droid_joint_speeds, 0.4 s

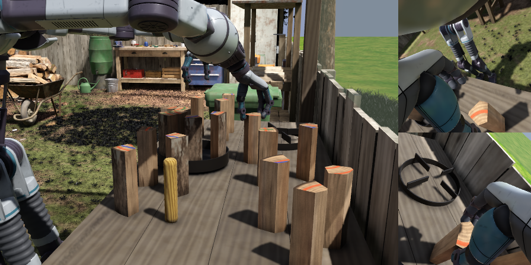R joints 102 14 -111 80 66 -44 54, 788 141 1030, 0 0 -100, 88 47 0, 54, tips 22 18 153, 30 92 155, 6 92 155. L joints 87 62 -76 76 114 -114 -123, 597 503 1116, 1 0 -100, 79 61 0, 91, tips 22 -2 153, 30 -113 154, 6 -114 154. Torso joints 560. Base. Camera 563 -1286 1344, 2 97 -26, 100 -2 -1

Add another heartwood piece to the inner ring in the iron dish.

[0.00, 0.00, 0.00, 0.00, 0.00, 0.00, 0.00, 0.71, 0.000, 0.033, -0.005, 0.000, -0.021, -0.005, 0.000, -0.011, -0.004, 0.00, 0.00, 0.00, 0.00, 0.00, 0.00, 0.00, 0.23, 0.000, 0.000, 0.000, 0.000, 0.000, 0.000, 0.000, 0.000, 0.000, 0.000, 0.000, 0.000, 0.000]
